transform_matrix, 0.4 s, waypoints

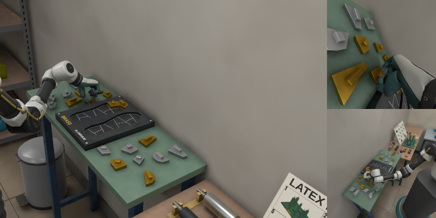R 564 -408 16, -9 -33 -94, 89 -44 7, 6, tips 18 31 107, 19 61 108, 6 43 70, -10 40 62, -21 40 56. Base. Camera -869 -707 829, 87 -2 -50, 2 -100 7
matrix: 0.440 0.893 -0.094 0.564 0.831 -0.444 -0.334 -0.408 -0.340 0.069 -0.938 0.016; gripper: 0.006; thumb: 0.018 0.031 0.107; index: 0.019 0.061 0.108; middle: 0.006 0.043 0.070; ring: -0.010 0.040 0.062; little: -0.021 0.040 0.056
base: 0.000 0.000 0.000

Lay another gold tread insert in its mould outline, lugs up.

matrix: 0.438 0.894 -0.094 0.564 0.832 -0.443 -0.333 -0.409 -0.340 0.067 -0.938 0.046; gripper: 0.000; thumb: 0.019 0.040 0.102; index: 0.020 0.049 0.103; middle: 0.006 0.043 0.066; ring: -0.010 0.041 0.057; little: -0.021 0.040 0.053
